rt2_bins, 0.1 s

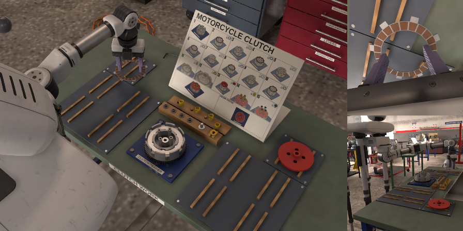R 770 305 67, 0 1 -100, 58 -81 -1, 67. Base. Camera 34 -474 1026, 51 40 -76, 62 -79 0

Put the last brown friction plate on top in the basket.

0 115 115 132 128 128 127 93 128 128 128
